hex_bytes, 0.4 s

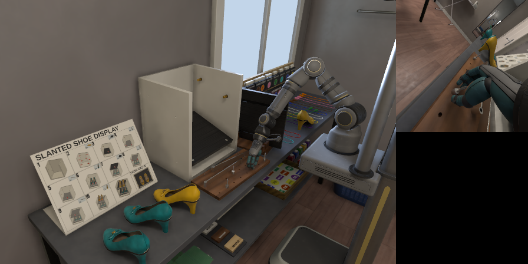R 275 736 1115, 0 100 0, -66 0 -75, 24, tips 12 21 104, 20 58 105, 5 58 105. Base. Camera 773, 1 45 89, 100 -2 0

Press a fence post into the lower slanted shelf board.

7FF7FD834800800800B2C800800800800800800800800800800800800
